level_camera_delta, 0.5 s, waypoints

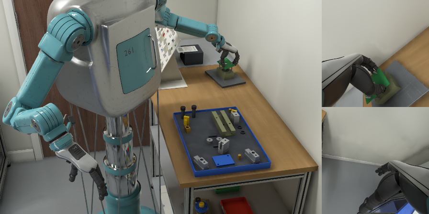R -213 795 884, 0 100 0, 84 0 -55, 96, tips 15 -12 123, 21 106 124, 4 106 125. L 345 941 1976, 1 99 13, -93 5 -35, 46, tips 15 -18 124, 24 -79 125, 6 -79 126. Base. Camera 1888, 0 52 85, 100 1 0

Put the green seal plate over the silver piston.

R499500500 L499496499485498500485t501488498i499509499m500509498
